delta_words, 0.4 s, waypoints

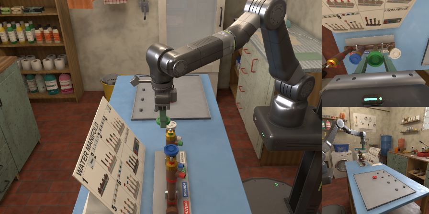R -6 535 790, 0 100 0, 1 0 100, 47. Base. Camera 791, -1 52 85, 100 3 0

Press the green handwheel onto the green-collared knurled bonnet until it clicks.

R right 25 down 10 close 10 B500500500
